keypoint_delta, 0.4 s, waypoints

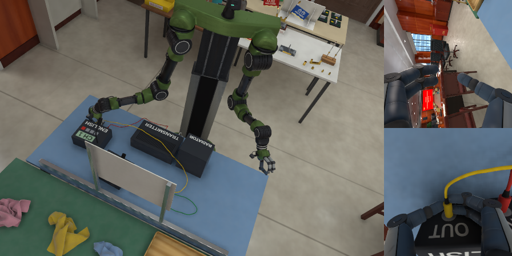R -396 1605 1197, -7 99 -9, 91 3 -41, 8, tips 0 -15 128, 12 8 130, -12 13 130. L 649 1343 776, 25 26 -93, -7 97 25, 32, tips 0 25 130, 12 -24 131, -12 -24 130. Base. Camera 1631, 13 78 61, 99 -16 0

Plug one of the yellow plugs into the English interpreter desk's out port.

R502499502493501503505501497t500496500i500504500m500504500 L501499501500502500499502499t500500500i500500500m500500500 B500500499
